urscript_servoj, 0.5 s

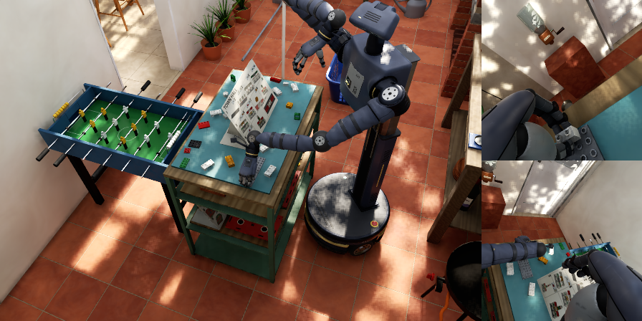R joints 136 24 -77 121 -74 100 -81, 327 -24 1399, 0 0 -100, 100 0 0, 96, tips 15 -12 123, 21 106 124, 4 106 125, -13 107 122, -28 104 102. L joints 58 -3 -63 40 9 -84 94, 681 88 922, 1 4 -100, -64 -77 -3, 10, tips 15 -34 124, 24 -59 125, 6 -59 125, -10 -43 56, -22 -41 51. Torso joints 838. Base. Camera 958 1229 2437, -15 -64 -76, -95 30 -7
servoj([2.3706, 0.4206, -1.3352, 2.1093, -1.2928, 1.7504, -1.4108]) # right
rq_move(0) # right
set_thumb([0.015, -0.012, 0.123]) # right
set_index([0.021, 0.106, 0.124]) # right
set_middle([0.004, 0.106, 0.125]) # right
set_ring([-0.013, 0.107, 0.122]) # right
set_little([-0.028, 0.104, 0.102]) # right
servoj([1.0062, -0.0578, -1.0976, 0.7002, 0.1555, -1.4582, 1.6335]) # left
rq_move(228) # left
set_thumb([0.015, -0.034, 0.124]) # left
set_index([0.024, -0.059, 0.125]) # left
set_middle([0.006, -0.059, 0.125]) # left
set_ring([-0.010, -0.043, 0.056]) # left
set_little([-0.022, -0.041, 0.051]) # left
set_torso([0.838])
set_base([0.000, 0.000, 0.0000])

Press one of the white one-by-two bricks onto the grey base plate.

servoj([2.3701, 0.4207, -1.3356, 2.1086, -1.2933, 1.7503, -1.4117]) # right
servoj([1.0223, -0.0558, -1.1489, 0.6851, 0.2022, -1.4454, 1.6539]) # left
rq_move(255) # left
set_thumb([0.018, -0.054, 0.116]) # left
set_index([0.022, -0.048, 0.121]) # left
set_middle([0.005, -0.049, 0.121]) # left
set_ring([-0.011, -0.043, 0.055]) # left
set_little([-0.021, -0.041, 0.051]) # left
set_base([0.000, 0.000, -0.0003])
